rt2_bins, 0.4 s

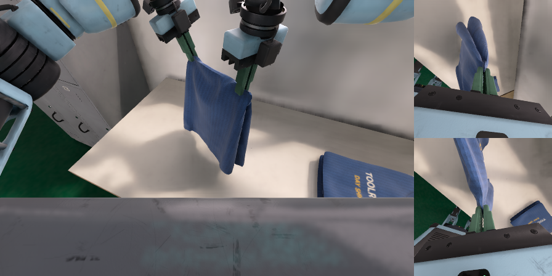R 412 -82 1211, 6 4 -100, 57 -82 0, 5. L 574 44 1210, 7 -36 -93, 57 -75 33, 4. Base. Head 0 52. Camera 93 0 1432, 62 0 -79, 0 -100 0

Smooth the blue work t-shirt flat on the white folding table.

0 121 137 123 126 129 100 251 133 117 122 124 112 102 254 128 128 128 128 128
